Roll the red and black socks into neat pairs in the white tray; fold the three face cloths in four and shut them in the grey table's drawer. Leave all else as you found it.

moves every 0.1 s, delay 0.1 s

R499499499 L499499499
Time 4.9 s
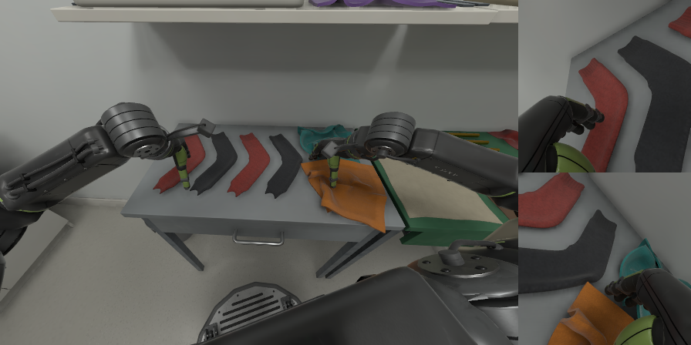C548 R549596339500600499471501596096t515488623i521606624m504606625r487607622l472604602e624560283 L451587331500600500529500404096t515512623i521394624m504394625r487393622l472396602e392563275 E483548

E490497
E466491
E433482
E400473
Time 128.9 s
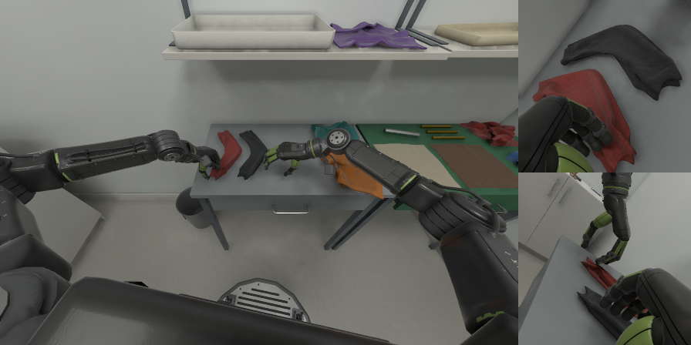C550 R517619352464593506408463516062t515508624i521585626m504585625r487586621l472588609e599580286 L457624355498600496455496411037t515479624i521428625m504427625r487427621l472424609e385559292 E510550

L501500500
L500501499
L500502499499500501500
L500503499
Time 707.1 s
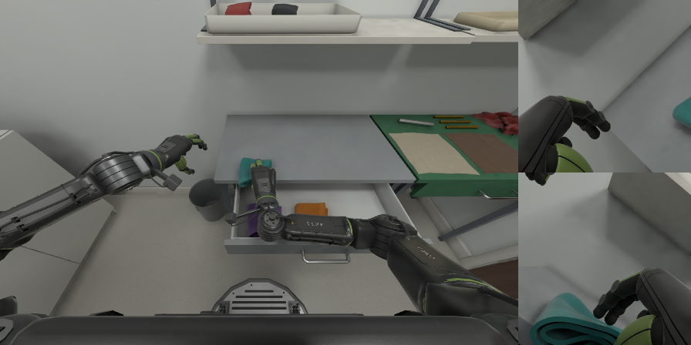C549 R499620348492567574492426566027t515525624i524567625m507568625r490540565l479539559e582606287 L452598346517588543467547418070t515495624i524411625m506410625r490459566l479461560e375574259 E500550

Rt500505499i500498499m500498499r500500499l500500499
Rt500502500i500499500m500498500r499500500l500499500
Rt500504500i500498500m500497500r500500499l500500499
Rt501508498i499496499m500496499r500501498l500500498
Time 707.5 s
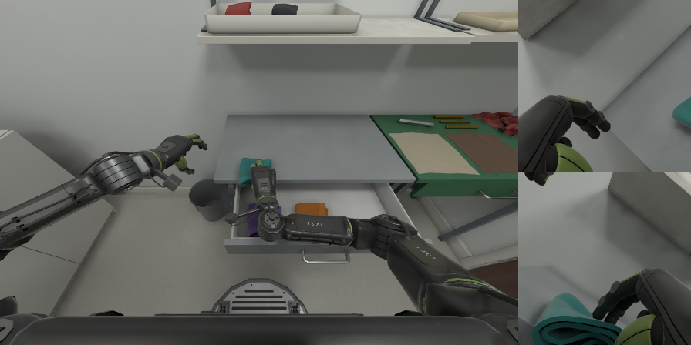C549 R499620348492567574492426566022t515528624i524565625m506566625r490540565l479539559e582606287 L452598346517588543467547418070t515495624i524411625m506410625r490459566l479461560e375574259 E500550

Rt501513496i499493498m500494498r500500497l501500497
Rt501511497i499493499m500494498r500500497l501501497
Rr500500497
Rt500505499r500500497l501500498
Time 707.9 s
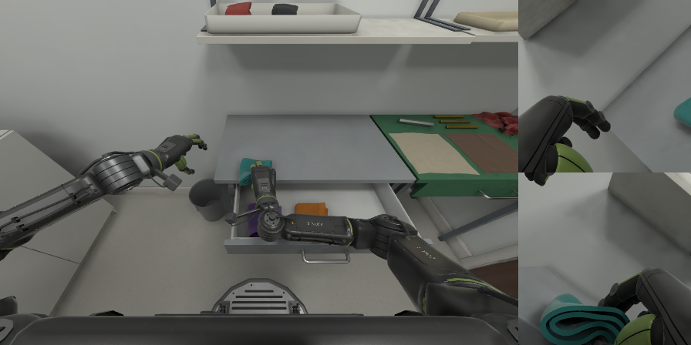C549 R499620348492567574492426566010t516536622i523561625m506562624r490540562l479540556e582606287 L452598346517588543467547418070t515495624i524411625m506410625r490459566l479461560e375574259 E500550

R501498498t501506499i500495499m500496500r500500497l500500498
Rt501507498m500496499l500500498
Rm500495499r500501497l500500498
Rt500508498i499494498m499495498l500501498
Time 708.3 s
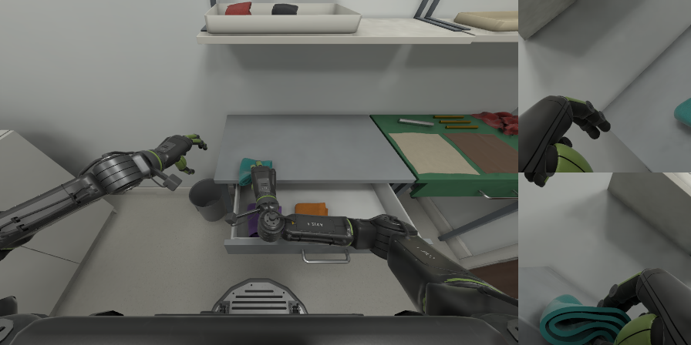C549 R499620348492567574492426566009t516537622i524560625m507561624r490540559l479540553e582606287 L452598346517588543467547418070t515495624i524411625m506410625r490459566l479461560e375574259 E500550

Rr500501498l500501498
Rr500501498
R501498499m500495498l500501499
Rr500501499
Rt501508497r499502499
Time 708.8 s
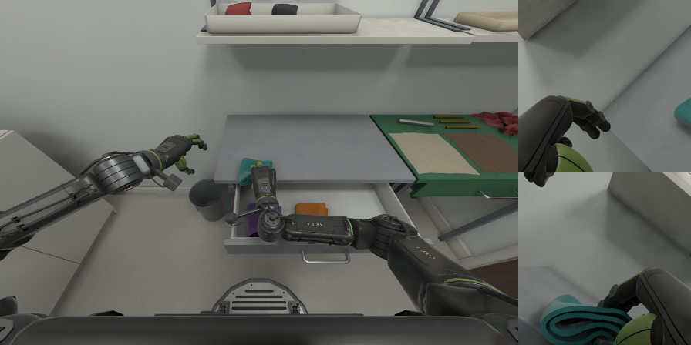C549 R499619348492567574492426566008t516537622i523560625m506560624r490543556l478542551e582606287 L452598346517588543467547418070t515495624i524411625m506410625r490459566l479461560e375574259 E500550

Ri499494498
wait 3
R501491498503500501500
R501483497506500501500
R502480496505500500500e502495504
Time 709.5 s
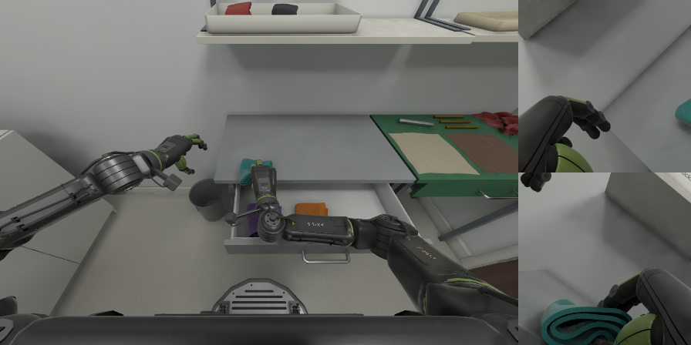C549 R499616347491564577493423563008t516537622i523560625m506560624r490543556l478542551e582606287 L452598346517588543467547418070t515495624i524411625m506410625r490459566l479461560e375574259 E500550

R504479496503500500500e503494505
R507481494e506495503
R510482492e508495501
R513484491e511495499
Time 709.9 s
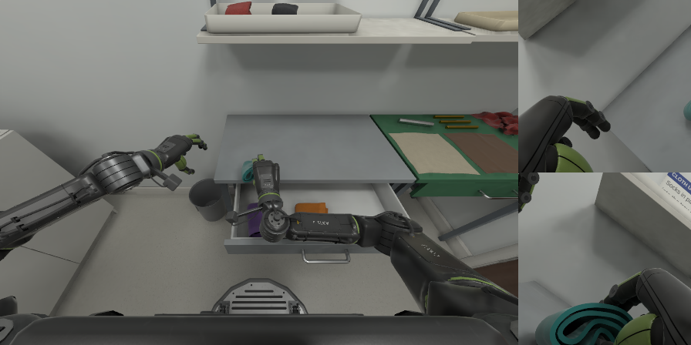C549 R501608345491562578493421561008t516537622i523560625m506560624r490543556l478542551e585603289 L452598346517588543467547418070t515495624i524411625m506410625r490459566l479461560e375574259 E500550

R515486492e513495497
R516489492e514495496
R518491492e516494495
R519495493e518494493
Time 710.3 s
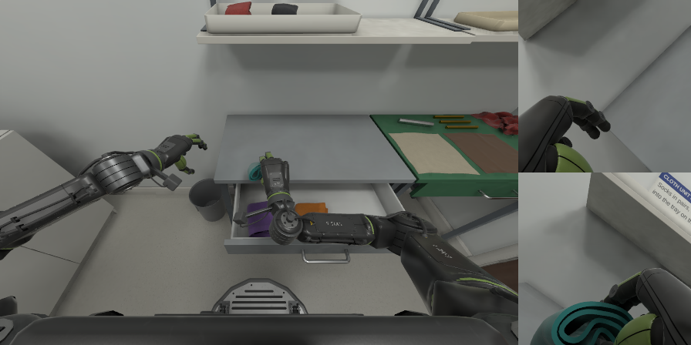C549 R509603342491562578493421561008t516537622i523560625m506560624r490543556l478542551e591601287 L452598346517588543467547418070t515495624i524411625m506410625r490459566l479461560e375574259 E500550

R520497495499500500500e520493492
R521498496e521492491
R521498496498499500500e522490491
R521498496498499500500
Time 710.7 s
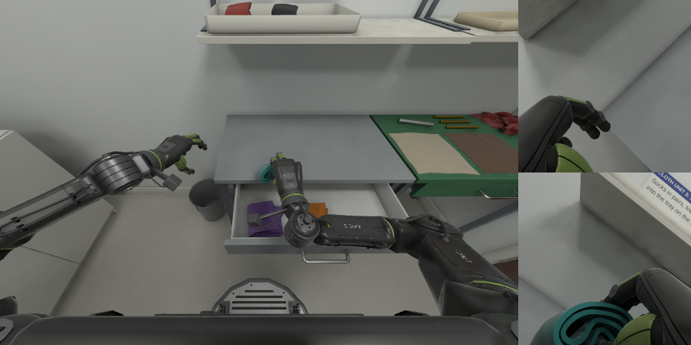C549 R517603340491563577492423563008t516537622i523560625m506560624r490543556l478542551e600598283 L452598346517588543467547418070t515495624i524411625m506410625r490459566l479461560e375574259 E500550

R521498497498499500500
R521498497498499500500
R521498497498499500500
R521498497498500500500
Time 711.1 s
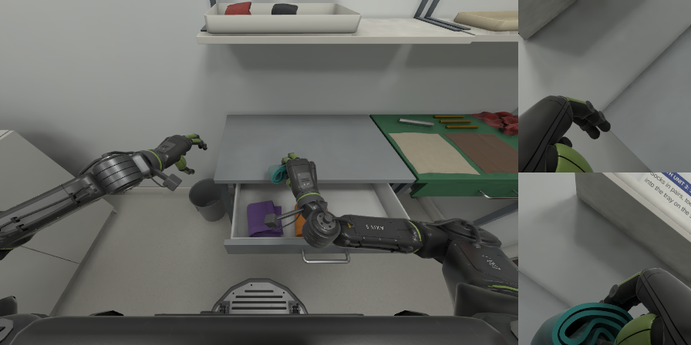C549 R527602339490566574491425566008t516537622i523560625m506560624r490543556l478542551e609593278 L452598346517588543467547418070t515495624i524411625m506410625r490459566l479461560e374574259 E500550

R521499498498500500500
R520499498498499499500e520482488
R521499498498499499500
R521498498498500500500
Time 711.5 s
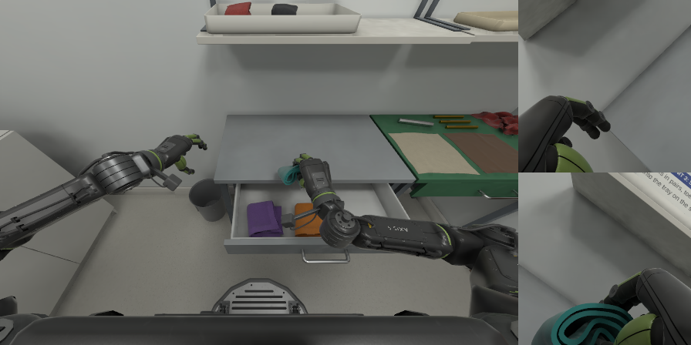C549 R534602339490568572490427567008t516537622i523560625m506560624r490543556l478542551e618586272 L452598346517588543467547418070t515495624i524411625m506410625r490459566l479461560e374574259 E500550

R521499497498500500500
R520499497
R520499498499500500500
R520500498499500500500
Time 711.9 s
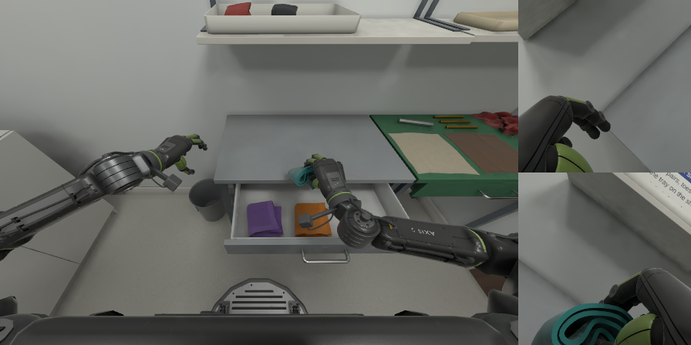C549 R543602338490570571490429569008t516537622i523560625m506560624r490543556l478542551e624579265 L452598346517588543467547418070t515495624i524411625m506410625r490459566l479461560e374574259 E500550

R521500498499500500500
R521500498499500500500
R520500498499500500500
R520501498499500500500
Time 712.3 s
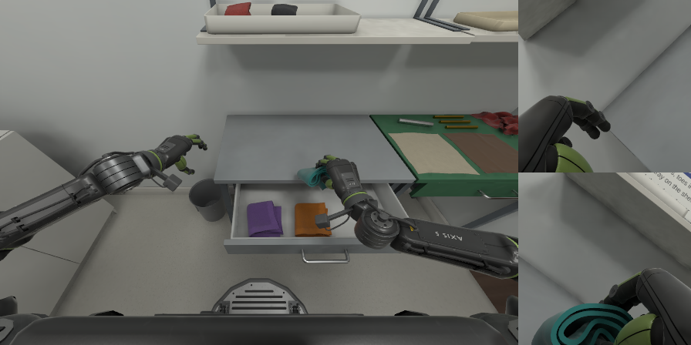C549 R552603337490571570490430570008t516537622i523560625m506560624r490543556l478542551e630572257 L452598346517588543467547418070t515495624i524411625m506410625r490459566l479461560e374574259 E500550

R520501498499500499500
R520501498499500499500
R520502498499500500500
R521502499499500500500
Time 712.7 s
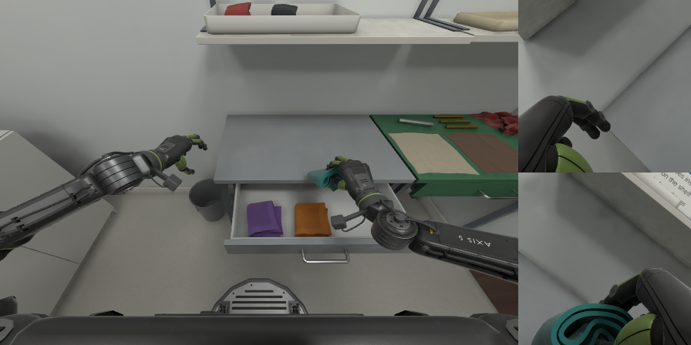C549 R561604336490572568489431571008t516537622i523560625m506560624r490543556l478542551e633565250 L452598346517588543467547418070t515495624i524411625m506410625r490459566l479461560e374574259 E500550

R521502499499500500500
R520502498499500500500
R520503498499500500500
R520503499499500500500
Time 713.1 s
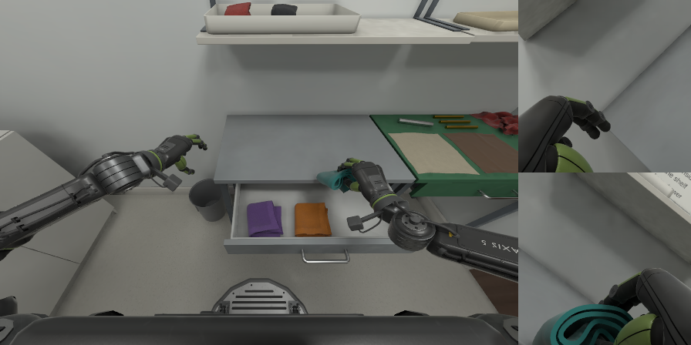C549 R571605336490573567489432573008t516537622i523560625m506560624r490543556l478542551e635559244 L452598347517588543467547418070t515495624i524411625m506410625r490459566l479461560e374574259 E500550

R520503499499500500500
R519504499499500499500
R519505498499500499500
R519506498498501500500
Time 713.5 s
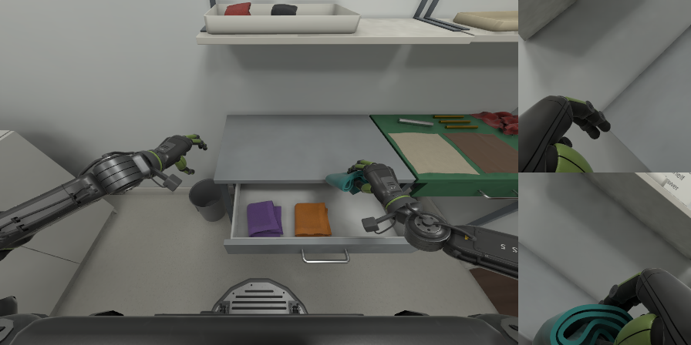C549 R578607335490574566489433573008t516537622i523560625m506560624r490543556l478542551e635553239 L452598347517588543467547418070t515495624i524411625m506410625r490459566l479461560e374574259 E500550

R518507499
R517509499499501500500
R517511499499501500500
R517511499499501499500
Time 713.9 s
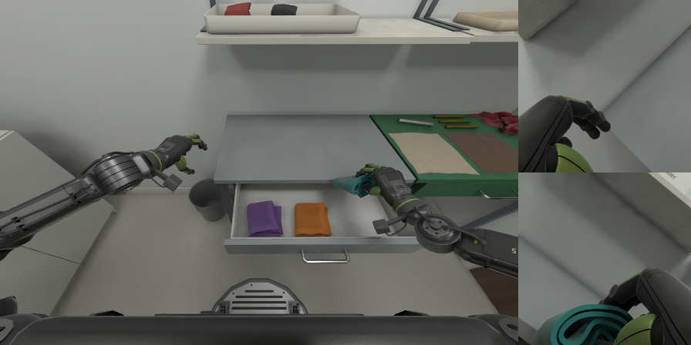C549 R586611335491576565490435575008t516537622i523559625m506560624r490543556l478542551e636551237 L452598347517588543467547418070t515495624i524411625m506410625r490459566l479461560e374574259 E500550

R514512499499502499500
R512514499499502500500
R510516500
R508517503
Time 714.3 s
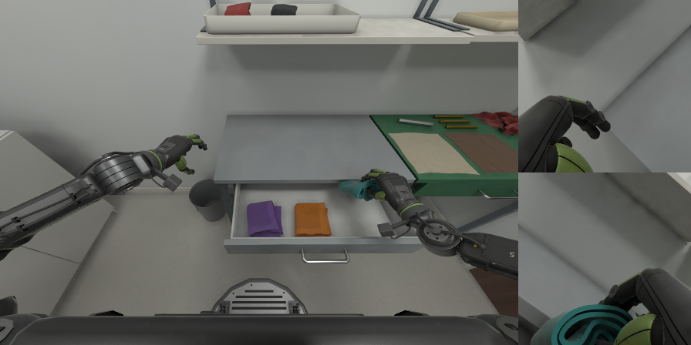C549 R591618334492576564491435576008t516536623i523559625m506560624r490543556l478542551e636552238 L452598347517588543467547418070t515495624i524411625m506410625r490459566l479461560e374574259 E500550

R505517507
R502515511
R501512513
R501506509
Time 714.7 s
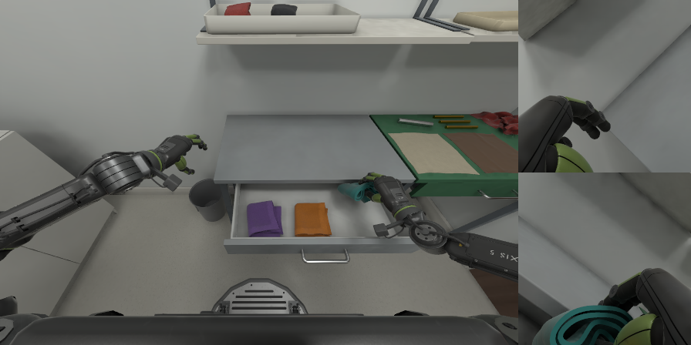C549 R593625339492576564491435576008t516536623i523559625m506560624r490543556l478542551e635558242 L452598346517588543467547418070t515495624i524411625m506410625r490459566l479461560e374574259 E500550

hold
hold
R499499499
hold
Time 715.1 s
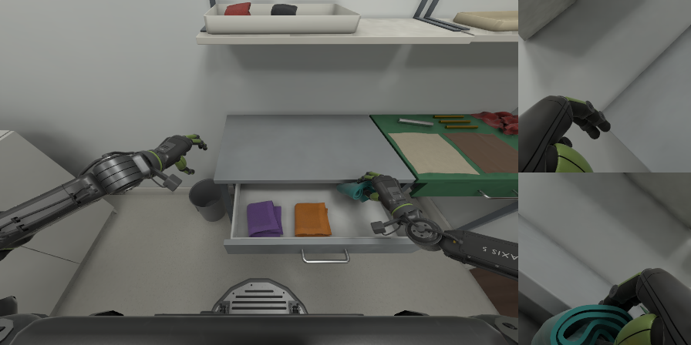C549 R593625340493576564491435576008t516536623i523559625m506560624r490543556l478542551e635558242 L452598347517588543467547418070t515495624i524411625m506410625r490459566l479461560e374574259 E500550

hold
hold
R499499500
hold
R499499500
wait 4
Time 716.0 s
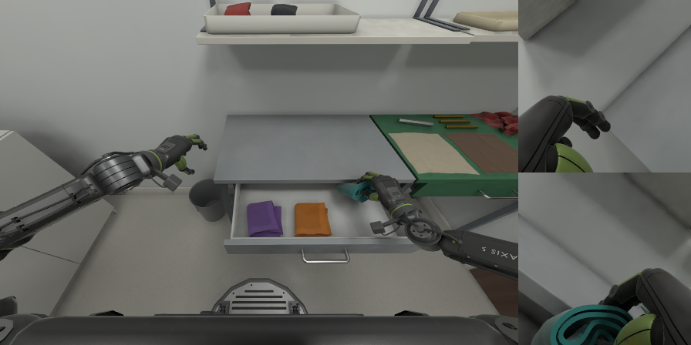C549 R593625340493576564491435576008t516536623i523559625m506560624r490543556l478542551e635559242 L452598347517588543467547418070t515495624i524411625m506410625r490459566l479461560e374574259 E500550

R499503499498500500500
R499507498496500500500
R500509498495500499500
R500508497494500499500
R500507495493500499500
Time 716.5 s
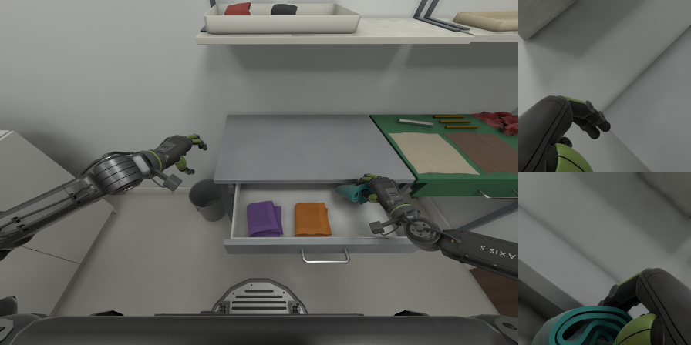C549 R593629339493580560491440580008t516536623i523559625m506559624r490543556l478542551e635559243 L452598346517588543467547418070t515495624i524411625m506410625r490459566l479461560e374574259 E500550

R500505494493500499500
R499505493492500499500
R499504493492500499500
R499503492493500499500
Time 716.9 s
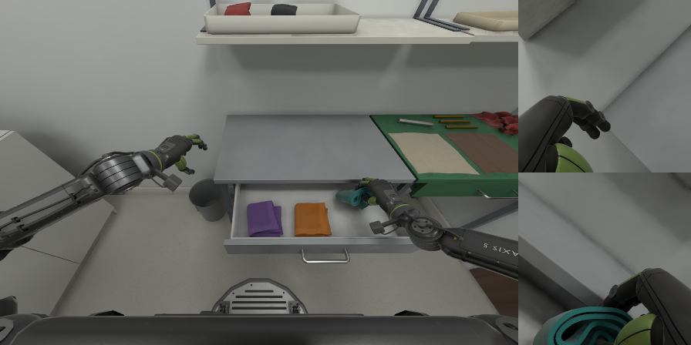C549 R593632336494586550490450586008t516536623i523559624m506559624r490543556l478542551e635558242 L452598347517588543467547418070t515495624i524411625m506410625r490459566l479461560e374574259 E500550

R499503492493500499500
R499504492493500499500
R499504492493500499500
R500505492493500499500
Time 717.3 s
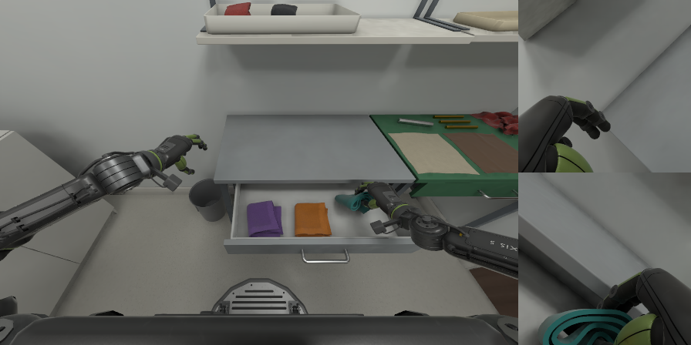C549 R593634332495591541490459591008t516536623i523559624m506559623r490543556l478542551e635556241 L452598347517588543467547418070t515495624i524411625m506410625r490459566l479461560e374574259 E500550

R500505492494500499500
R500504492494500499500
R500504492494500500500t501510497
R500504493494500500500
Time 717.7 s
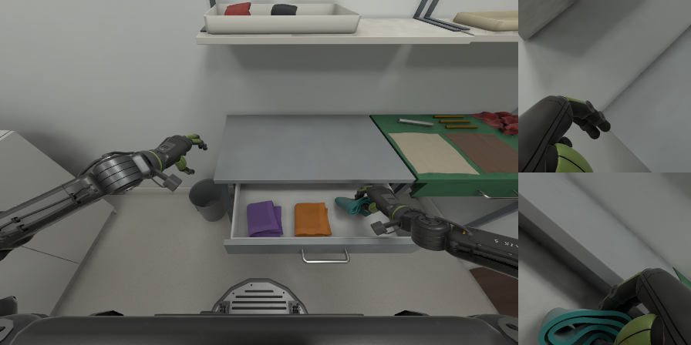C549 R593637328497595532489468594008t516535623i523558624m506559623r490543556l478542551e635555240 L452598347517588543467547418070t515495624i524411625m506410625r490459566l479461560e374574259 E500550

R499505492494500499500
R499505492494500499500
R500505492494500499500
R500505492495500500500
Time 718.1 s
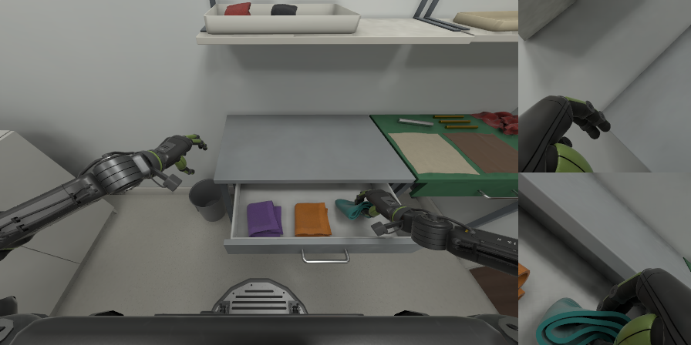C549 R593639325497597524489476597008t516535623i523558624m506559623r490543556l478542551e635555240 L452598347517588543467547418070t515495624i524411625m506410625r490459566l479461560e374574259 E500550

R500505493495500500500
R500506492495500499500
R500505493496500499500
R500503495
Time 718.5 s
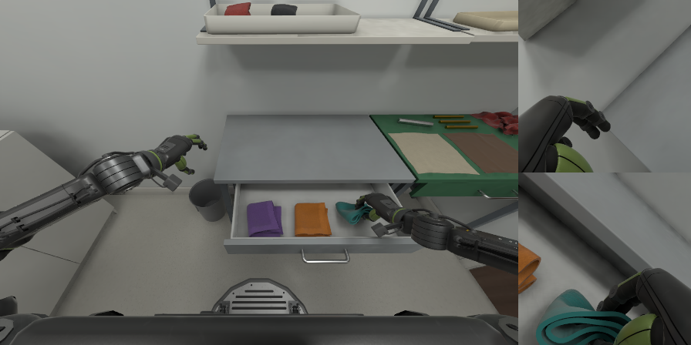C549 R593642321498599517489483598008t516535623i523558624m506558623r490543556l478542551e635555240 L452598347517588543467547418070t515495624i524411625m506410625r490459566l479461560e374574259 E500550

hold
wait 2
R500500500
R500500499499500500500
R499501499
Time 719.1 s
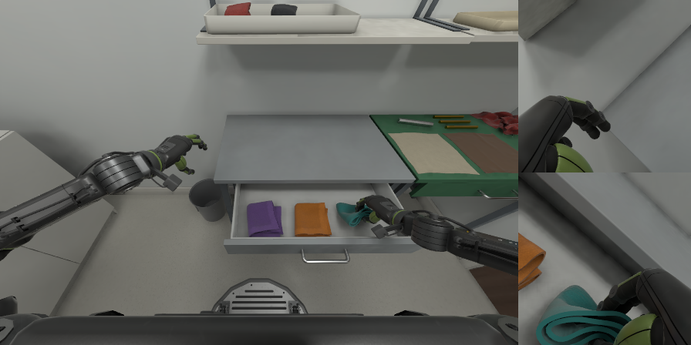C549 R593643320498599516489484598008t516535623i523558624m506558623r490543556l478542551e635555240 L452598347517588543467547418070t515495624i524411625m506410625r490459566l479461560e374574259 E500550

R499500499
R500500499t501509497i500496499
R500500499m500498500
R500500499499500500500t500505498i500499500m500499500r500499502l500500501
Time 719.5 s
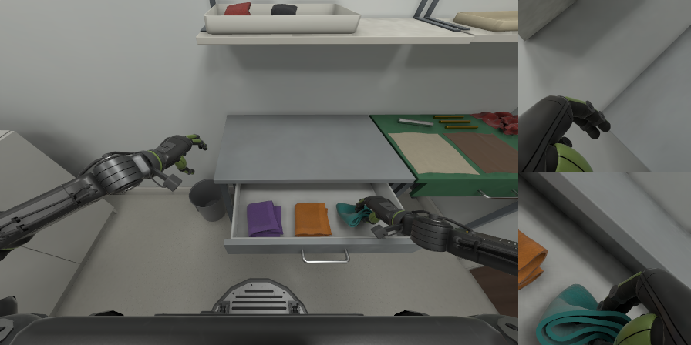C549 R593643320498599515489485598008t516535623i523558624m506558623r490543556l478542551e635555240 L452598347517588543467547418070t515495624i524411625m506410625r490459566l479461560e374574259 E500550

Rt500498500i500504501m500504501r500499503l501498505
R500499499t499494501i500507501m500507501r500498508
R500499498t499491501i500509501m500509501r500499505l501498506
Rt499492501i500508500
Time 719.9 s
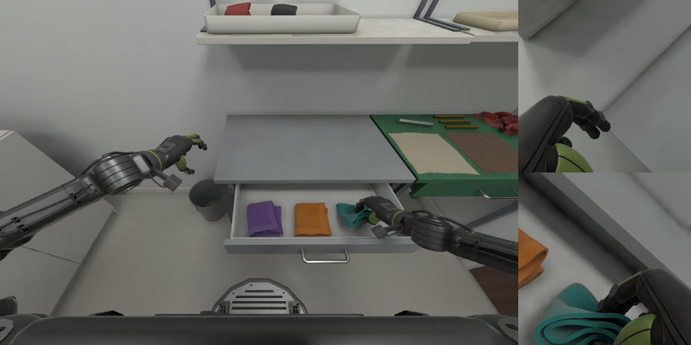C549 R593643319498599514489486598018t515531624i523563625m506564625r490541561l479540556e635555240 L452598347517588543467547418070t515495624i524411625m506410625r490459566l479461560e374574259 E500550

R499499499t500493500i500506500m500505500r500500502
R499499499499500500500t500497500m500503500r500500502l500500502
R500499498t501496500i500503500m500504500r500500502
Rr500500502
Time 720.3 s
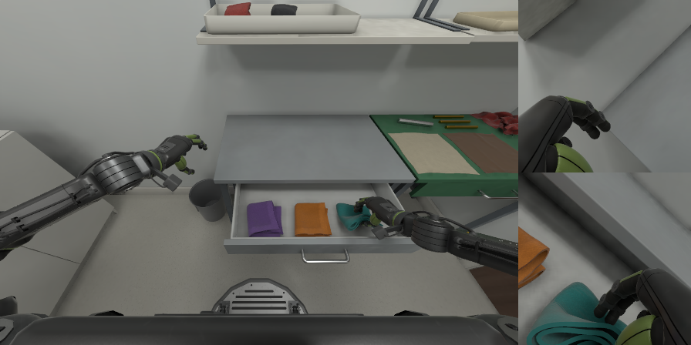C549 R593643319498599513489487598032t515523624i523570625m506570625r490541564l478539559e635554240 L452598347517588543467547418070t515495624i524411625m506410625r490459566l479461560e374574259 E500550

Rt500496500i500504500m500504500
R499499499r500499501
Rt500496500i500504500m500504500
R500499498499500499500i500503500
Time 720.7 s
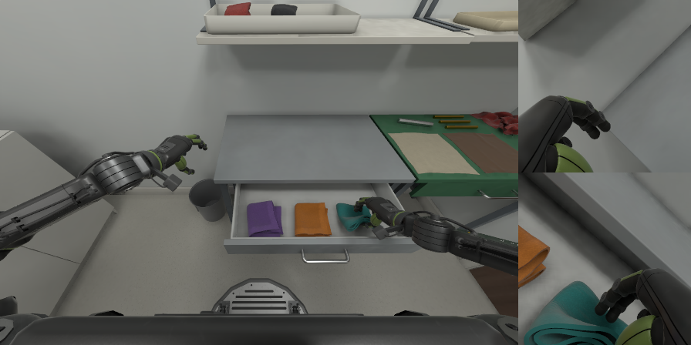C549 R593643319498599513489487598040t515519624i523574625m506574625r490541566l478539560e635554240 L452598347517588543467547418070t515495624i524411625m506410625r490459566l479461560e374574259 E500550

Rt500496500i500504500m500504500
Rt500497500
R500499499t500495500i500505500m500505500
hold
